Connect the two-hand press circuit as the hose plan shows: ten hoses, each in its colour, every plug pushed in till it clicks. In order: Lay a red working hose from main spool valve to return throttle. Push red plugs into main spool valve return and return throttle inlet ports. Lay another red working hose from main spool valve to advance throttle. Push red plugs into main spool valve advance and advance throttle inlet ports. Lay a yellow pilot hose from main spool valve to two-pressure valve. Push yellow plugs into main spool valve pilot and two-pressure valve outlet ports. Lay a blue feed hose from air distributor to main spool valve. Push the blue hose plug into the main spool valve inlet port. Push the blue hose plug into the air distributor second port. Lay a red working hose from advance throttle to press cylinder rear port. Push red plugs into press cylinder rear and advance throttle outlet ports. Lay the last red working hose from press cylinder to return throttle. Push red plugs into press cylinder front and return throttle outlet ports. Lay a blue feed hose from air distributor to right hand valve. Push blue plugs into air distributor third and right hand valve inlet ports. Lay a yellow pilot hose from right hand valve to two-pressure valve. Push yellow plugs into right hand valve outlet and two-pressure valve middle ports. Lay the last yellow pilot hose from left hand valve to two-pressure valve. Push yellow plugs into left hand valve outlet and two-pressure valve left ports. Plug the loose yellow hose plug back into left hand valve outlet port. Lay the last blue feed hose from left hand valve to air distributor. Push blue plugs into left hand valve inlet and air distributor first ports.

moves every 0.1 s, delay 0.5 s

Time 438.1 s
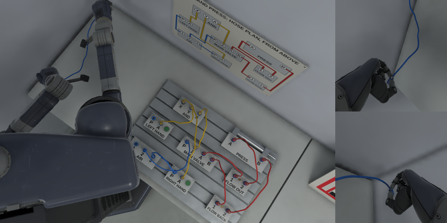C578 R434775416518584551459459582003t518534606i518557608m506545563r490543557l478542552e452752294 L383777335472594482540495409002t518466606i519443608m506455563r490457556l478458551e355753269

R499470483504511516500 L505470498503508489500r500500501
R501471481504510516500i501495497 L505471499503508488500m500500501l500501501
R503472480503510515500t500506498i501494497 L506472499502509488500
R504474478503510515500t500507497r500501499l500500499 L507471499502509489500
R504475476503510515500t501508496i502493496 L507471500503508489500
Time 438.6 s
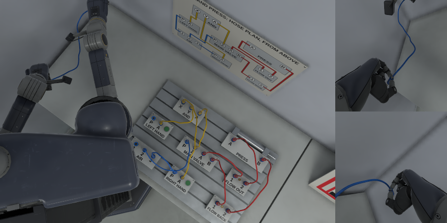C578 R431758409503584554490446584003t518534606i518557608m506545563r490543557l478542552e452753288 L386761334490599490523493403002t517466607i518443608m506455563r490457556l478458551e355754265

R506475475503510515500i502492495m500500499 L508472501503508489500
R507476475503511515500t501509495i502491494 L509473501503508489500
R506477475503511515500i501491495 L509473501503508488500
R506477475504510515500t501510496i501490495 L510473502502509488500
R507477475503510515500 L510474503502509488500
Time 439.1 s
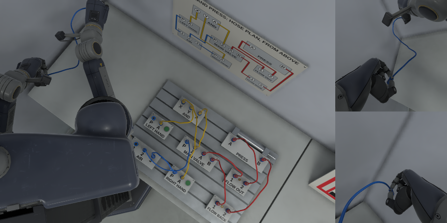C578 R432742398490579561523442578003t517534606i519557608m506545563r490543556l478542551e456754281 L390745334511599495505495400002t517466607i518443608m506455564r490457557l478459551e354752272

R506477475503510516500 L510474503503508488500
R505477475503510516500 L509475502503508489500
R506478475503510515500 L509476502503508489500
R505479477503510515500 L509478502503508488500
R505481479503510515500 L508480502503509488500
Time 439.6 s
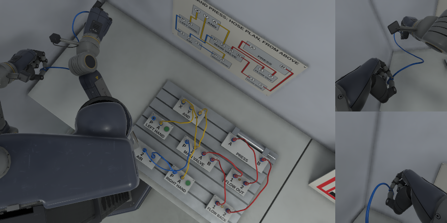C578 R436729385481570569554449567002t518534607i518557608m507545562r490543556l478542551e461754276 L396730336532595497488500401002t517466607i518443608m506455564r490457557l478459551e353749282

R504483481503510515500 L506482502502509489500
R503485483503510515500 L506484501503508489500
R502487485502509513500 L505486501503506490500
R503489487502507510500 L504488501502505493500
R502493492t501509495i502491495 L503492500501503496500
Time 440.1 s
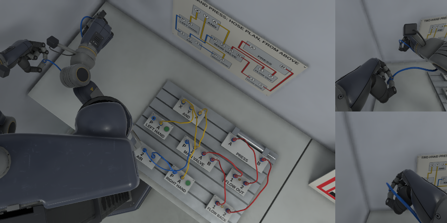C578 R439717373476559578579465551002t518534607i518557608m507545562r490543556l478542551e462754276 L402717338551586495473510404002t517466607i518443608m506455564r490457557l478459551e352747287

R500498497500501501500t500506497i501494497
Rt500505497i501495497
R500500499m500500501
Rl500500501
B499501496
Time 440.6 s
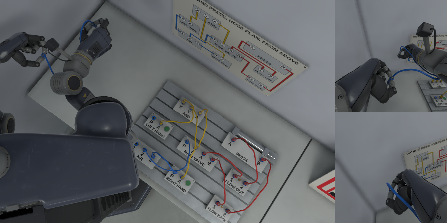C578 R440710366476550583591480537002t518534607i518557608m507545562r490543556l478542551e458754278 L405710339563577492465519408002t517466607i518443608m506455564r490457557l478459551e352746289

B498503488
B496504478
Lt502495497l501500500 B494506470
B493508462
B492510454
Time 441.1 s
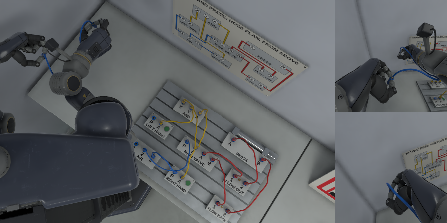C578 R441710366477550583591481537003t517534607i518557608m507545563r490543556l478542551e458754278 L405710339563577491465519408002t517466607i518443608m506455564r490457557l478459551e352746289

B490511447
B489513441
B488514435
B488515430
B487516427
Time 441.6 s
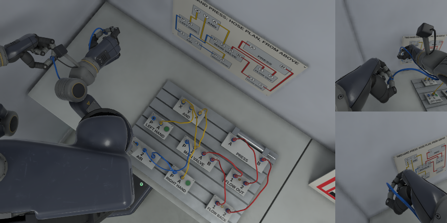C578 R453710357488550586595481525003t517534607i518557608m507545563r490543556l478542551e458754269 L414710335561577484453519414002t518466606i518443608m506455564r490457557l478459551e355746292

B486517424
B486517421
B486517420
B486517420
B486517421
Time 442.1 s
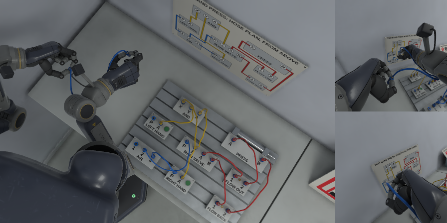C578 R473710336510550586598481500003t517534607i518557608m507545563r490543556l478542551e455754249 L429710325555577468433519428002t518466606i518443608m506455564r490457557l478459551e362746298

B486517423
B487516426
B488515430
B488514435
B489513440
